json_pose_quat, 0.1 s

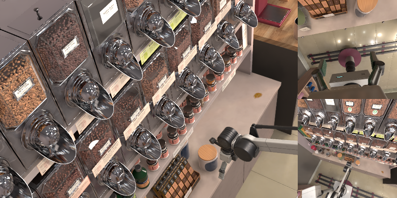R 475 -31 987, 0 0 -100, 0 -100 0, 126. Base. Camera -87 1007 2857, 47 -49 -74, -82 -56 -14
{"arm": {"position": [0.475, -0.031, 0.987], "rotation": [0.000, 1.000, 0.000, 0.000], "gripper": 0.126}, "base": [0.000, 0.000, 0.000]}

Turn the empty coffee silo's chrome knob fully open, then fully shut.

{"arm": {"position": [0.475, -0.031, 0.991]}}
